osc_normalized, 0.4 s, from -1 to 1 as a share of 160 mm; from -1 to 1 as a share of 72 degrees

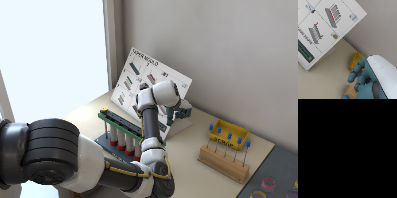R 501 -522 981, 0 0 -100, 77 -64 0, 14, tips 17 27 107, 18 67 108, 6 44 74, -10 40 66, -22 39 60. Base. Camera -426 -314 1729, 82 -10 -56, -11 -99 1

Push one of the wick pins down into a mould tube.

[-0.261, -0.540, 0.000, -0.003, 0.001, -0.125, 0.71, 0.000, 0.000, 0.000, 0.000, 0.000, 0.000, 0.000, 0.000, 0.000, 0.000, 0.000, 0.000, 0.000, 0.000, 0.000, 0.000, 0.000, 0.000]
